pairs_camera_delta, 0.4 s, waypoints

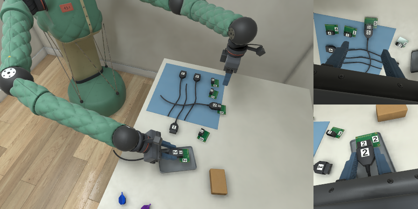R 62 187 795, 81 34 48, 1 80 -59, 35. L 290 -118 839, 4 59 80, -35 76 -55, 70. Camera 1615, 0 -59 -80

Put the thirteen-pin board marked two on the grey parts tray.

R: position x=-4 y=+22 z=+17 rotation rx=+0.1 ry=-0.4 rz=-0.5 grip=-12 | L: position x=+0 y=+0 z=+0 rotation rx=+0.0 ry=-0.1 rz=+0.0
